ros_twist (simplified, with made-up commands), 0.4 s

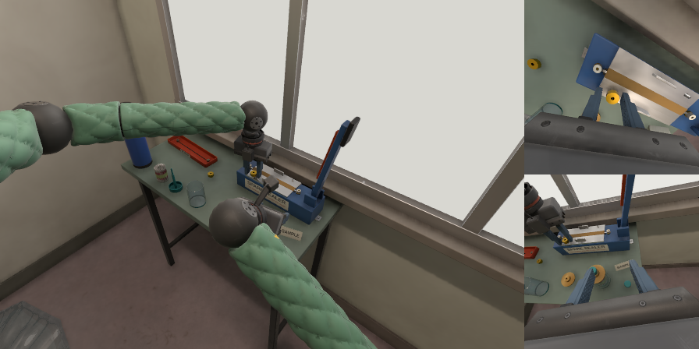R 656 -16 879, 78 -10 -62, -13 -99 0, 62. L 872 124 795, 0 0 -100, -5 -100 0, 33. Camera 198 -157 1408, 71 26 -65, 36 -93 1

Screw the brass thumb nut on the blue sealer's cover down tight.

right_twist: {linear: {x: 0.000, y: -0.001, z: 0.000}, angular: {x: 0.00, y: 0.00, z: 0.00}}
right_gripper: {position: 0.062}
left_twist: {linear: {x: -0.001, y: -0.002, z: 0.000}, angular: {x: 0.01, y: 0.00, z: 2.09}}
left_gripper: {position: 0.033}
